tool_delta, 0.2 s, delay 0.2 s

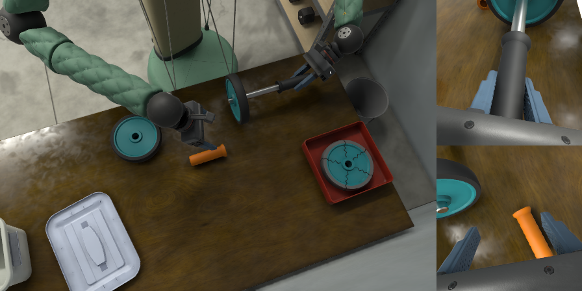R -1 904 338, 55 83 3, 7 0 -100, 85. L 282 963 538, -70 56 -45, -30 34 89, 34. Base. Camera 1039, 2 95 31, 100 -2 0

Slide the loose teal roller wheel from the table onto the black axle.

R406465463500487500500 L500500500500500500490 B500500500
